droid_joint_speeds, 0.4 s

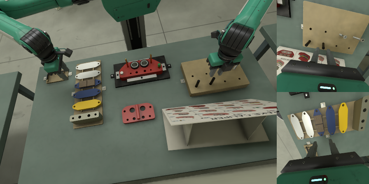R joints 125 86 -120 128 -85 93 -42, 409 -418 954, 0 0 -100, 99 -12 0, 41. L joints 99 44 -100 97 -84 85 -135, 612 236 927, -1 0 -100, 12 99 -1, 26. Torso joints 564. Base. Camera 918 -126 1541, -46 2 -89, 25 96 -11

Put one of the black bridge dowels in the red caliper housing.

[0.00, 0.00, 0.00, 0.00, 0.00, 0.00, 0.00, 0.63, -0.01, -0.01, -0.01, -0.04, -0.01, 0.00, -0.04, 0.77, 0.000, 0.000, 0.000, 0.000]
